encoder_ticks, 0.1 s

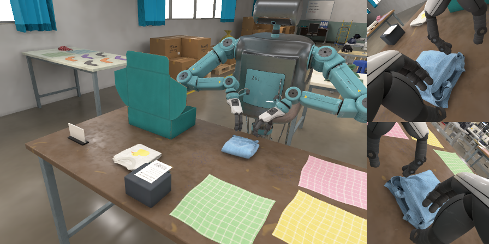R joints 51 39 -82 139 16 -76 66, 331 -37 869, -1 14 -99, 86 50 6, 43, tips 15 18 124, 21 76 126, 4 76 125. L joints 54 49 -86 142 16 -69 69, 329 79 868, 0 -14 -99, -87 49 -7, 44, tips 15 -17 125, 21 -77 125, 4 -76 125. Torso joints 301. Base. Camera 1418 345 1395, -76 -50 -42, -56 83 3
2626,2491,1118,3625,2231,1182,2797,43,15,18,124,21,76,126,4,76,125,2664,2608,1069,3667,2225,1260,2827,44,15,-17,125,21,-77,125,4,-76,125,301,0,0,2048

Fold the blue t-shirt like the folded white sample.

2627,2487,1118,3629,2229,1169,2798,44,15,18,124,21,77,126,4,76,125,2667,2610,1072,3672,2232,1257,2826,44,15,-17,125,21,-77,125,4,-76,125,301,0,0,2048
